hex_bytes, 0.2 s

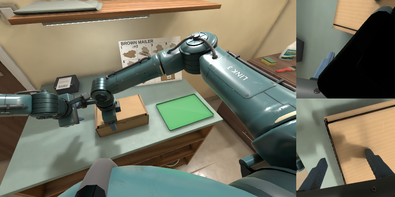R -162 465 329, -6 99 14, -31 -16 94, 75. L -299 426 336, -8 84 54, 29 54 -79, 44. Base. Head -18 45. Camera 562, 0 71 71, 100 0 0

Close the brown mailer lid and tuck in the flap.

7FC7F084D8477F98025186E27537B7B25726846BA5800800800800800
